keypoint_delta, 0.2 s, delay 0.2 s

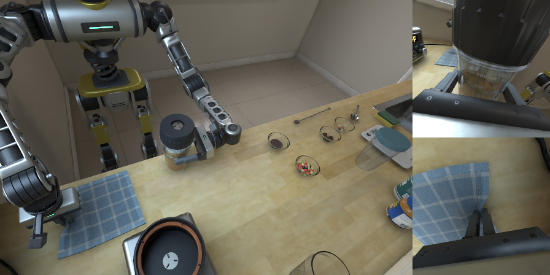R -310 618 218, -3 100 7, -88 1 -48, 8. L -38 549 433, -93 14 -34, -34 0 94, 86. Camera 633, 9 74 67, 99 -12 0

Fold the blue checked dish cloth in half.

R504494502493500498500500503 L500499500503500491497500508
